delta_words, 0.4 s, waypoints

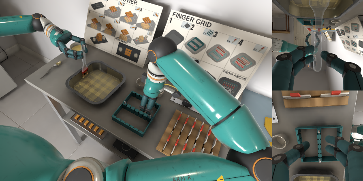R 72 481 324, -1 100 1, -51 0 -86, 33, tips 0 -26 146, 12 24 147, -12 24 147. L -206 426 538, 83 24 -51, 53 -2 85, 12, tips 0 15 144, 12 -14 146, -12 -14 146. Camera 594, 3 78 63, 100 -4 0

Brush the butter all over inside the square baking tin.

R right 0 open 1t500500500i500500500m500500500 L right 28 down 4 near 45 tipaway 7 tipleft 12 close 12t500473486i500523489m500525487
